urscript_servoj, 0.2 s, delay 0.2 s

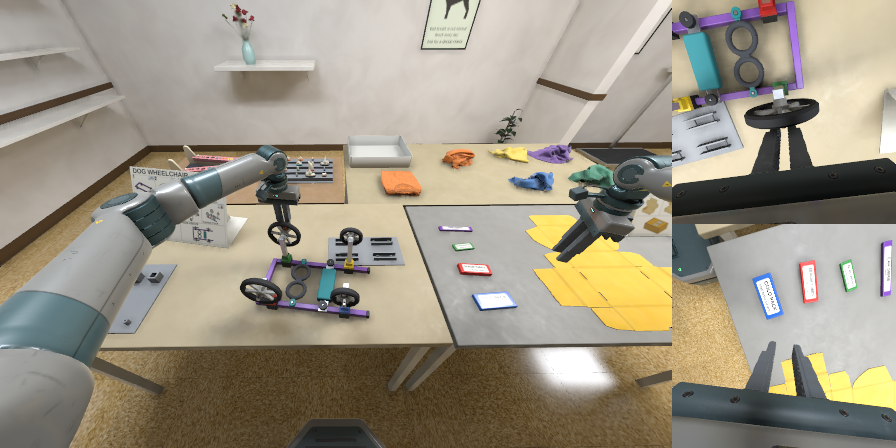R joints 111 73 -123 80 -82 79 -64, 553 -652 210, 0 0 -100, 93 -37 0, 27. L joints 77 25 -79 71 -102 91 37, 729 181 150, -1 0 -100, 13 99 0, 12. Torso joints 807. Base. Head 0 43. Camera 140 -2 711, 73 0 -68, 0 -100 0
servoj([1.9382, 1.2826, -2.1412, 1.3996, -1.4308, 1.3727, -1.1167]) # right
rq_move(200) # right
servoj([1.3483, 0.4418, -1.3845, 1.2330, -1.7844, 1.5927, 0.6379]) # left
rq_move(230) # left
set_torso([0.807])
set_base([0.000, 0.000, 0.0000])
set_head([-0.0017, 0.7466])

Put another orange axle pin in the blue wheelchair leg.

servoj([1.9368, 1.2813, -2.1415, 1.3982, -1.4301, 1.3716, -1.1170]) # right
servoj([1.3487, 0.4380, -1.3851, 1.2237, -1.7839, 1.5932, 0.6328]) # left
rq_move(206) # left
set_base([0.000, 0.000, 0.0001])
